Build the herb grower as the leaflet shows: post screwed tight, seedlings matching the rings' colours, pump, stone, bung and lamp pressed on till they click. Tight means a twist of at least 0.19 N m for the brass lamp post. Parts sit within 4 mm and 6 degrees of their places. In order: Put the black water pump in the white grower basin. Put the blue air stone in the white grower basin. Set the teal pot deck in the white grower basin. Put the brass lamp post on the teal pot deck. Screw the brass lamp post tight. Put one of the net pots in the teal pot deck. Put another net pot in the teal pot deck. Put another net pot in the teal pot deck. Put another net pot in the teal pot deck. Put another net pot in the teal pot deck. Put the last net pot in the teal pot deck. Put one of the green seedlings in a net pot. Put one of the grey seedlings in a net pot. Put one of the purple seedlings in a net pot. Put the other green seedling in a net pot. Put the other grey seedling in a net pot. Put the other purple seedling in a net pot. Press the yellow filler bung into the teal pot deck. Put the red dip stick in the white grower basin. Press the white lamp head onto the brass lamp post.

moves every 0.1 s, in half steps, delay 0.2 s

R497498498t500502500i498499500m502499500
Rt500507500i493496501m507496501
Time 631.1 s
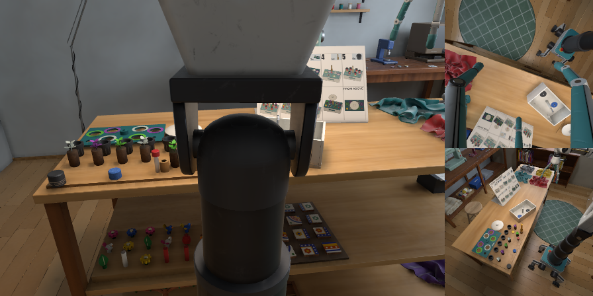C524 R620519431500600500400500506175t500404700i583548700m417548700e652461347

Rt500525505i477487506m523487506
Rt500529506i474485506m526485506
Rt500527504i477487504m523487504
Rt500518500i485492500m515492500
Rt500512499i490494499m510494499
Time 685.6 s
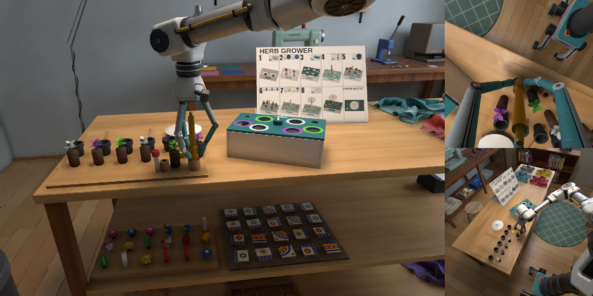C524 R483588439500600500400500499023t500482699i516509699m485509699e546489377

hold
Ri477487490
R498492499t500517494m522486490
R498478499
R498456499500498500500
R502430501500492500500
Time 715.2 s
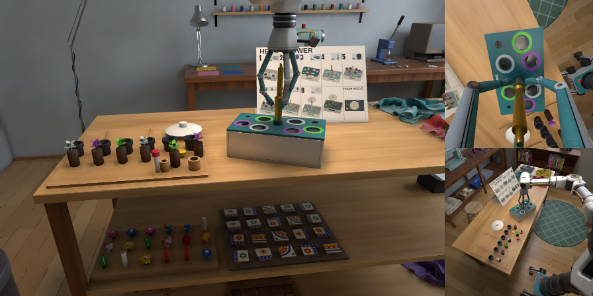C524 R544564468499600500425499434032t500477700i519511700m481511699e551476376

R497496498501366498500e498496503
R499496497502390501500
R499496497500432500500
hold
R497496498500492500500
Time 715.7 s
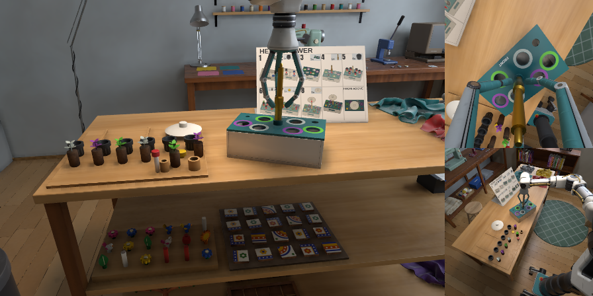C524 R544564468499600500506500400032t500477700i519511700m481511699e551475376

hold
R498496496
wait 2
Rt500503500i497499500m502499500
Rt500505500i496497500m504498500
Rt500505500i496497500
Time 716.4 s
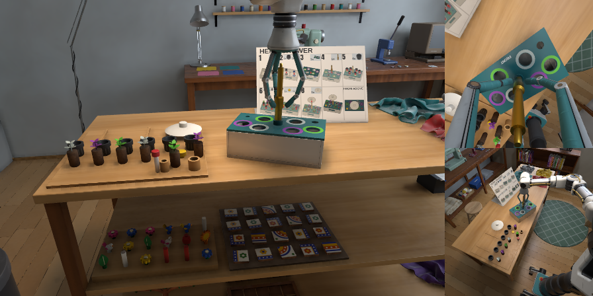C524 R544564468499600500513500401032t500477700i519511700m481511699e551475376

Rt500501500i499499500m500500501
Rt500506498i492496497m508496497
Rt500512496i484491494m516491494
R498496496500508500500t500516494i480489491m521488491
R497496498500544500500
R497496498500584500500m520488492
R498496496501616498500i480490492
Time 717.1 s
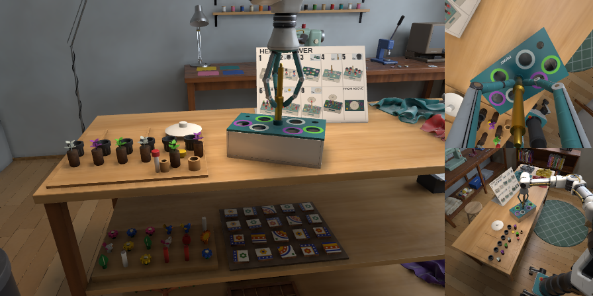C524 R544564468499600500512500401021t500484699i514507699m485509699e551475376

R498496496501628498500m519486492
R498496496500632500500e498502503
R498496499500632500500
R498496499500634500500
R498496499500632500500
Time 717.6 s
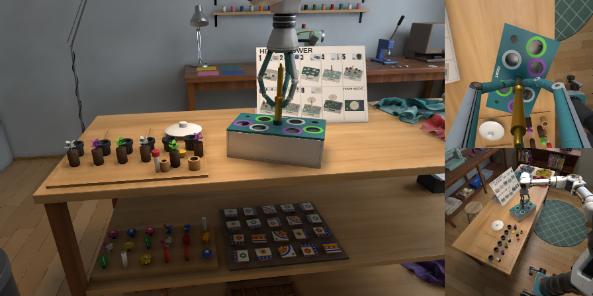C524 R544564468500600500440500420020t500484698i514507698m485509699e551476376

R498496499500632500500t500516494i476489490m523485490
R498496499500632500500t500519493i473488488m526483488e496502507
R498496499500634500500t500521492i470486486m528481486
R498496499500634500500
R498496499500634500500i469486486
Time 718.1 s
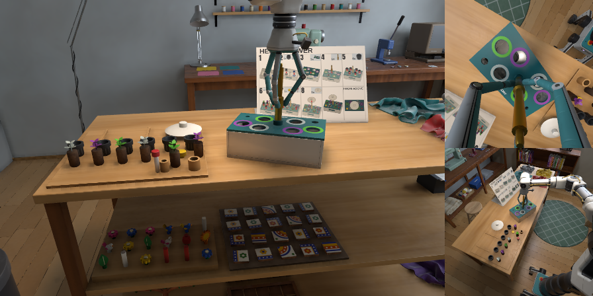C524 R544564468500600500400500504020t500485698i514507698m485510699e551477376

R500496500500632500500i469487486
R500494500498632499500
R500494500498632499500e495502504
R500494500500634500500
R501494498501634498500
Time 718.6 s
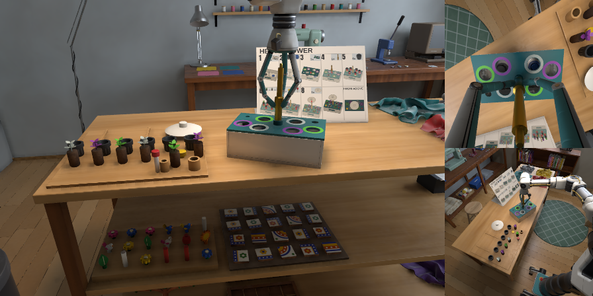C524 R544564467499600500447500585020t500485698i514507698m485509698e550477376

R501496498501632498500
R501496498500632500500
R501496498500632500500i469488486m527482487e497502505
R501494498500634500500
R502494497498634499500
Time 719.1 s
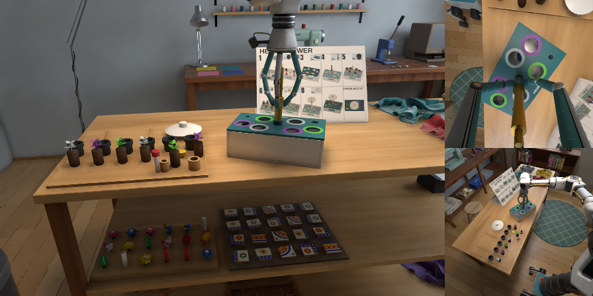C524 R543564468499600500540500592020t500484698i514507698m485509698e550478376

R502496497498634499500
R502496497500632500500
R502494497501632498500
R500494496500632500500e499502502
R500496496498634499500
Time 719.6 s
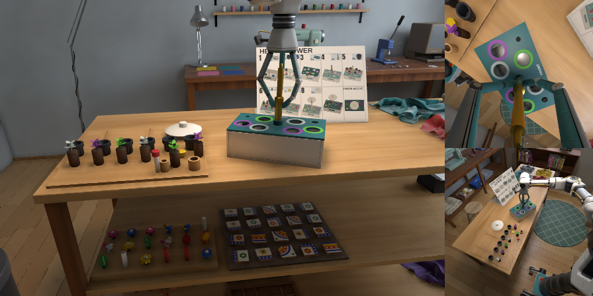C524 R543564468499600500598501519020t500484698i513508698m485509698e550479376

R500496496500634500500
R500496496500626500500
R499494495500590500500
hold
hold
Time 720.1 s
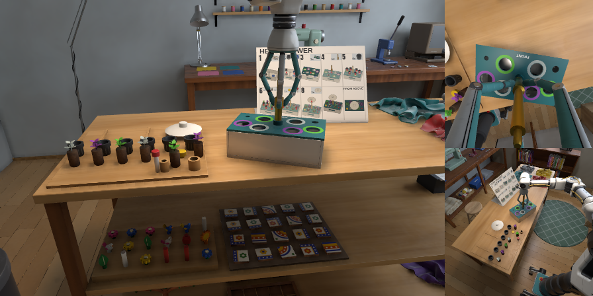C524 R544564468499600500571501430020t500484698i513508698m485508698e550480376

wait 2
Rt500516495i478490491m522487491
Rt500505499i492496498m508496498
Rt500499500i500501500m499500500
R498496496i501501500m499500500
Rt500499499i501501499m498501499
Ri501501500m499501500
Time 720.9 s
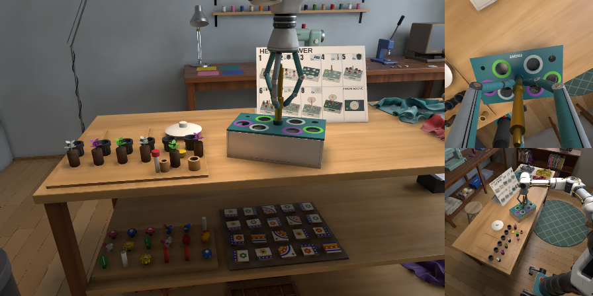C524 R544564468499600500555500417023t500482699i515508699m483509699e550480376

Rt500499500i501501500
hold
R498496496500494500500
R498496499500456500500
R498496499501412498500i502501500e498492508
R498496499501378498500
R498496496500366500500t500499500m499500500
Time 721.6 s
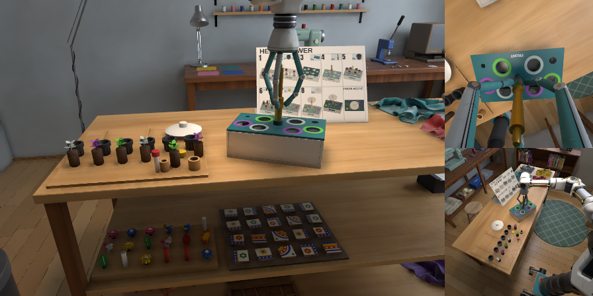C524 R544564468499600500565500424027t500480698i516510699m482510699e550480376

R498496496500364500500i501501500m499501500
R498496496502362501500t500498501
R497496498502362501500i501500501
R498496496500362500500
R497496498500362500500
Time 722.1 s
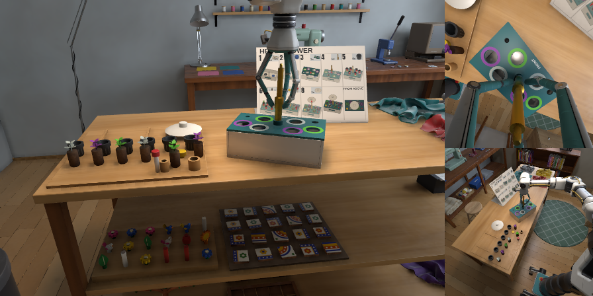C524 R544564468500600500599500512031t500478699i518511699m481511699e550479376

R498498499500362500500e497494505
R498498499500362500500
R499496497500362500500
R498496496500362500500t500499500
R498496496500362500500
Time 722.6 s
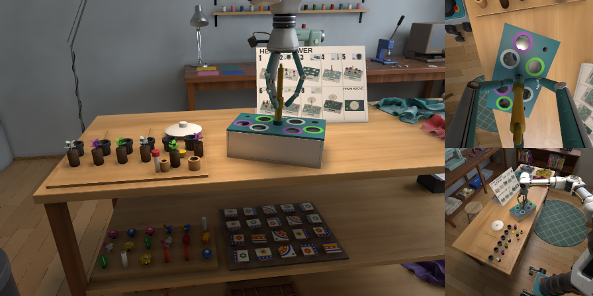C524 R544564468500600500543501590032t500478699i519511700m481511699e550478376

R498496496500362500500
R499496497500362500500e498496503
R499496497502362501500
R499496497502362501500
R498498496500364500500
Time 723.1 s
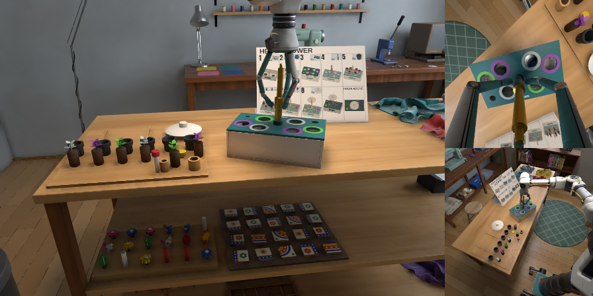C524 R544564468500600499446500584032t500477699i519511700m481511699e550477376

R498498496500364500500
R497498498500362500500e496496507
R497496498500362500500
R498496496503362499500
R498496496503362499500
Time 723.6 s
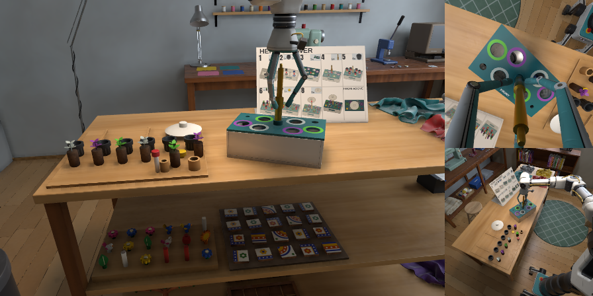C524 R544564468499600499400499500032t500477699i519511700m481511699e550477376

R498498496502362501500
R497496498500362500500
R498496499500362500500
R497496498501370498500e498496503
R499496497500408500500
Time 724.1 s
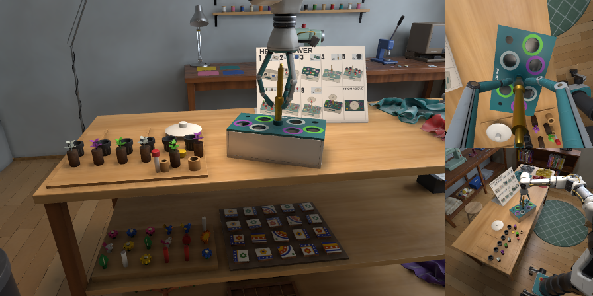C524 R544564468499600500447499415032t500477699i519511700m481511699e551476376

R498496496500450500500
hold
hold
hold
Rt500503500i497498500m501499501
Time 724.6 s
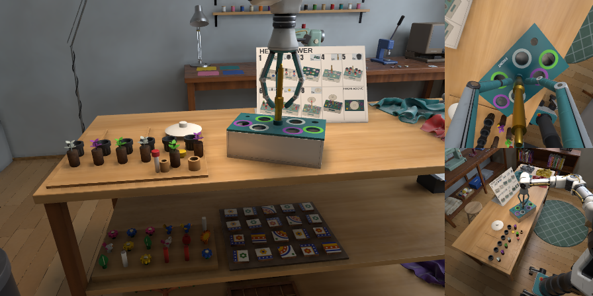C524 R544564468499600499496499400032t500477699i519511700m481511699e551475377

Rt500505500i495497500m503498501
Rt500505500m504498500
Rt500501499i498499499m502499499
Rt500507498i491495497m510494497
Rt500515495i481489492m520489492
Rt500522492i471483487m529483487
Rt500522492i470483486m530483486
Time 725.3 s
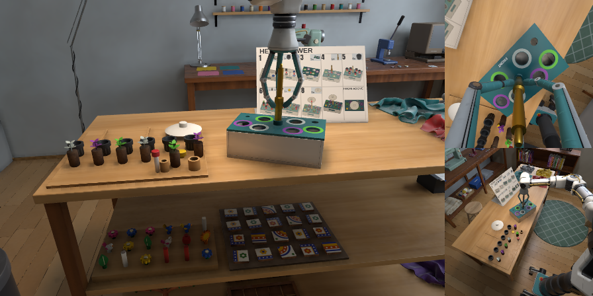C524 R544564468499600499496499400021t500483699i514508699m484509699e551475377

R499496497500508500500t500522492i471483486
R498496496500544500500
R498496496501588498500t500521492
R498496496501622498500
R499496497501634498500
R498496499500636500500e496500507
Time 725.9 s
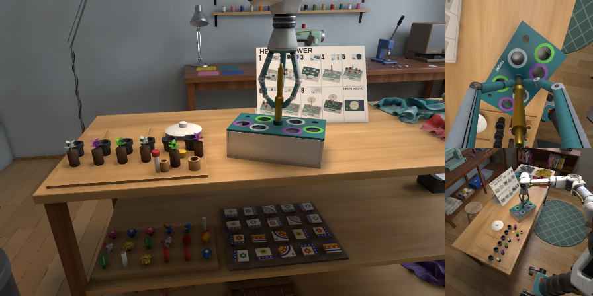C524 R544564468500600500466500406019t500484698i513507699m486509699e551476377

R498496499500638500500
R498496499500638500500
R498496499500638500500
R498496499500638500500i469485486m528481486
R499496497500638500500
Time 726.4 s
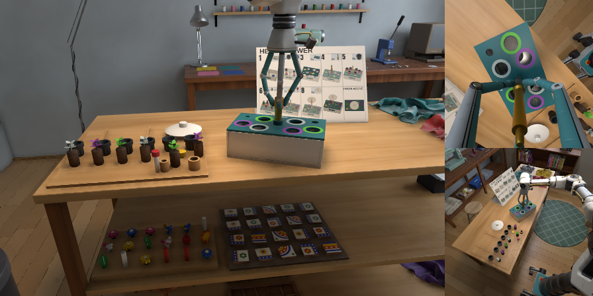C524 R544564468500600500403499478019t500485698i514507699m487510699e551476376

R499496497500638500500
R499496497498636499500e496500507
R498496499498628499500m527480486
R498496499499616497500
R499496497501596498500
